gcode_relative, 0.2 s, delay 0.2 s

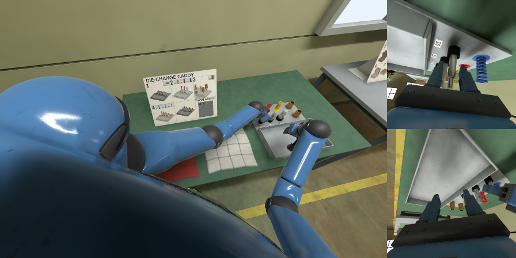R 678 -188 134, 50 0 -86, -2 100 -1, 56. L 780 -39 61, 59 -34 -73, 50 87 0, 38. Base. Camera 88 38 760, 45 30 -84, 55 -83 0

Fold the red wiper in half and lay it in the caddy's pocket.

T1 G91 G1 X-0.7 Y3.2 Z-1.4 A-0.3 B0.4 C1.0 S55.7
T2 G91 G1 X-0.3 Y-0.3 Z6.7 A0.0 B0.0 C0.0 S38.8
